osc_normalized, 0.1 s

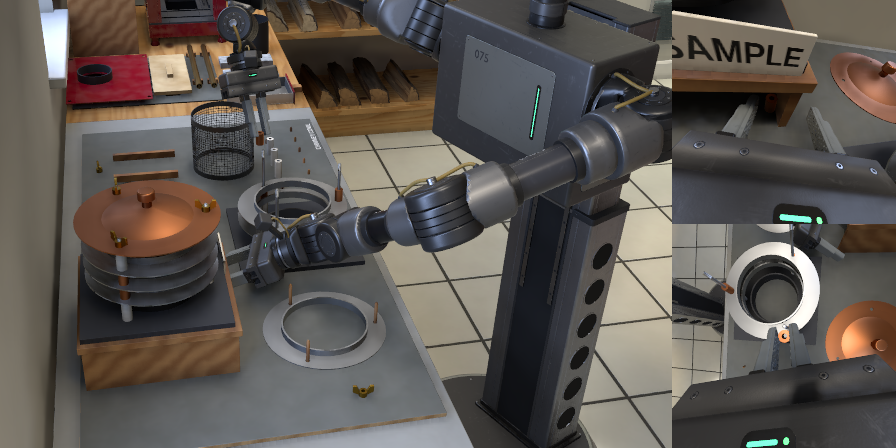R 409 -374 208, 8 49 -87, 99 -15 1, 15. L 609 -202 40, 70 -57 -43, -63 -78 0, 65. Base. Camera 1291 1017 1019, -52 -67 -53, -80 60 3

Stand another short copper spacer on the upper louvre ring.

[0.003, 0.012, -0.004, 0.000, 0.000, 0.000, 1.00, 0.000, 0.000, 0.000, 0.000, 0.000, 0.000, -0.18, 0.000, 0.000, 0.000]
